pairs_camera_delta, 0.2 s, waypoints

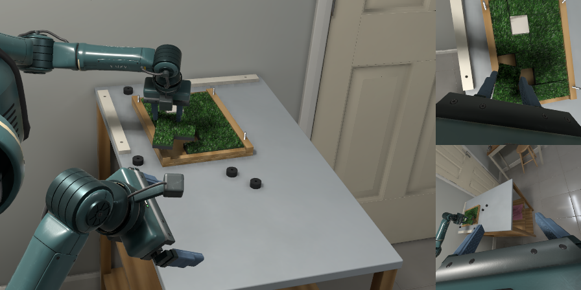R -59 109 1018, 49 22 85, 43 79 -45, 110. L -128 -75 1834, -6 56 82, 100 8 2, 47. Base. Camera 1001, 7 -85 -53

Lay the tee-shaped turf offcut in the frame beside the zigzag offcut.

L: position x=-1 y=-13 z=+21 rotation rx=+1.7 ry=-12.6 rz=-7.7 grip=-10 | base forward=+0 left=+0 turn_left=+0.0
